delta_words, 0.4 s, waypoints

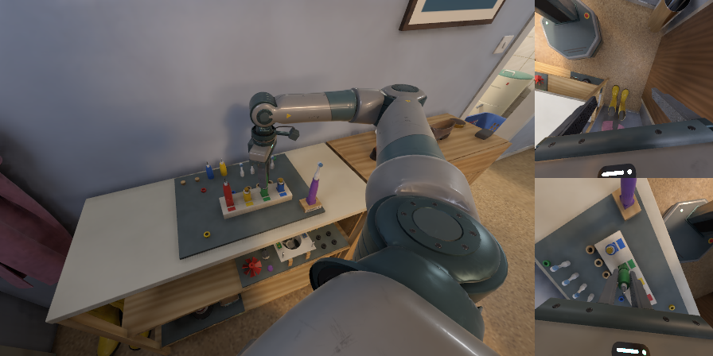R -10 493 491, 0 100 0, -28 0 -96, 25. L -634 341 -116, 0 100 0, -72 0 -70, 128. Base. Head -44 44. Camera 598, 0 70 72, 100 0 0

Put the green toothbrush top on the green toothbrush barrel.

R down 8 tipaway 0 close 25 L right 0 tipaway 0 B500500500
